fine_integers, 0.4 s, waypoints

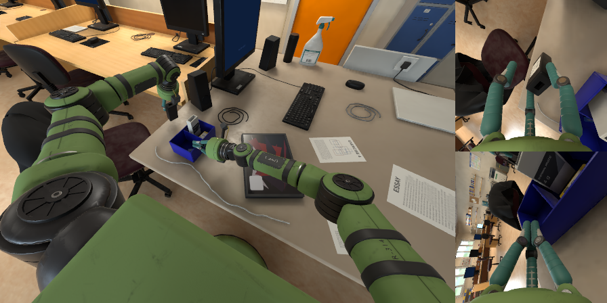R 412 342 86, 4 94 -33, 86 -20 -47, 2. L 528 569 134, 17 47 -87, 68 -69 -25, 57. Camera 114 33 586, 52 28 -80, 47 -88 0
41223,34189,8614,-17304,-9516,-7287,199,52773,56937,13409,-25321,-9473,-4656,5695

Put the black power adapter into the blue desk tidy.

41259,34145,7932,-17421,-9558,-7217,2,50210,54394,15279,-25612,-10561,-4035,5363
